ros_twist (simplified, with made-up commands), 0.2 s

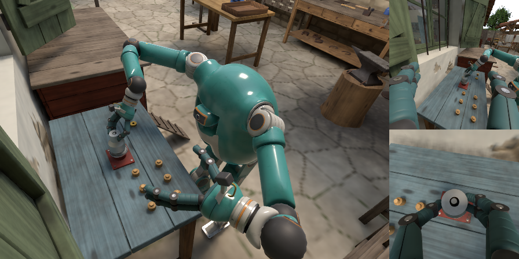R 505 -138 144, 56 15 -81, 25 -97 -1, 38, tips 0 -28 145, 12 28 147, -12 27 146. L 471 359 452, 35 -93 -7, -93 -36 2, 126, tips 0 75 145, 12 -74 147, -12 -74 147. Base. Camera 612 625 852, -41 -61 -68, -86 51 6

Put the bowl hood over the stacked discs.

right_twist: {linear: {x: 0.001, y: 0.000, z: -0.046}, angular: {x: 0.00, y: 0.00, z: 0.00}}
right_gripper: {position: 0.023}
right_thumb: {thumb_x: 0.000, thumb_y: 0.000, thumb_z: 0.000}
right_index: {index_x: 0.000, index_y: 0.000, index_z: 0.000}
right_middle: {middle_x: 0.000, middle_y: 0.000, middle_z: 0.000}
left_twist: {linear: {x: 0.000, y: 0.000, z: 0.000}, angular: {x: 0.00, y: 0.00, z: 0.00}}
left_gripper: {position: 0.126}
left_thumb: {thumb_x: 0.000, thumb_y: 0.000, thumb_z: 0.000}
left_index: {index_x: 0.000, index_y: 0.000, index_z: 0.000}
left_middle: {middle_x: 0.000, middle_y: 0.000, middle_z: 0.000}
cmd_vel: {linear: {x: 0.000, y: 0.000}, angular: {z: 0.00}}
